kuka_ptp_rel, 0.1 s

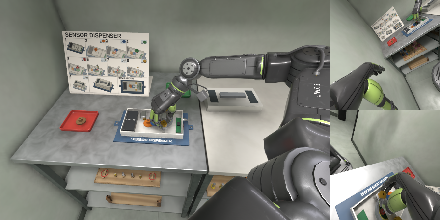R joints 103 72 -116 105 122 -52 -61, 412 -278 877, 1 0 -100, 21 98 0, 19, tips 15 30 124, 24 64 126, 7 64 125, -10 42 56, -22 42 51. L joints -18 69 70 122 106 -107 -8, 267 414 1075, 0 0 -100, -85 53 0, 96, tips 15 12 123, 21 -106 124, 4 -106 125, -13 -107 122, -28 -104 102. Torso joints 373. Base. Head -36 45. Camera 85 -47 1344, 57 -41 -71, -59 -81 0

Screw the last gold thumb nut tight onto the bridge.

R: PTP_REL {A1 4.01, A2 1.40, A3 -4.48, A4 3.47, A5 -7.18, A6 4.16, A7 12.59}
R: GRIP(4.0)
